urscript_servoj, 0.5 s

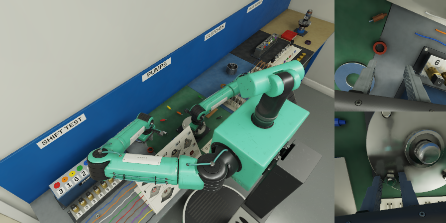R joints 53 34 -89 115 -127 85 73, 414 -98 77, 1 0 -100, 17 -99 0, 27. L joints 88 42 -114 108 -100 67 -99, 527 200 159, 0 1 -100, -22 98 1, 45. Torso joints 837. Base. Camera -68 572 1273, 47 -42 -77, -69 -73 -2
servoj([0.9254, 0.6014, -1.5601, 2.0105, -2.2157, 1.4830, 1.2706]) # right
rq_move(192) # right
servoj([1.5363, 0.7391, -1.9824, 1.8879, -1.7481, 1.1722, -1.7309]) # left
rq_move(150) # left
set_torso([0.837])
set_base([0.000, 0.000, 0.0000])

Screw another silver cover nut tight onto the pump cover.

servoj([1.0969, 0.5900, -1.7585, 2.0100, -2.1394, 1.3518, 0.2338]) # right
set_base([0.000, 0.000, -0.0004])
